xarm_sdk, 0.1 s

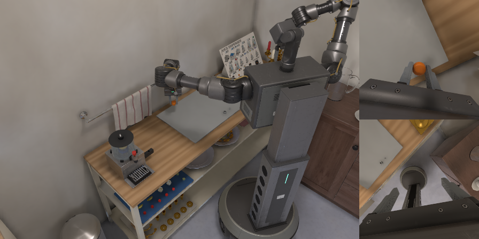R 372 -200 1175, 0 0 -100, 0 -100 0, 110. L 529 462 864, 0 0 -100, 23 97 0, 31. Base. Camera -1008 752 2094, 73 -15 -66, -24 -97 -4
right.set_servo_cartesian([372.3, -200.4, 1174.8, -180.0, 0.0, 0.0])
right.set_gripper_position(850)
left.set_servo_cartesian([528.8, 461.5, 864.1, -180.0, 0.2, 166.5])
left.set_gripper_position(239)
base.move(0.0, 0.0, 0.0)

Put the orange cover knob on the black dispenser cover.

right.set_servo_cartesian([372.5, -200.3, 1174.8, -180.0, 0.0, 0.0])
left.set_servo_cartesian([522.7, 469.9, 868.8, -180.1, -0.5, 171.0])
left.set_gripper_position(193)
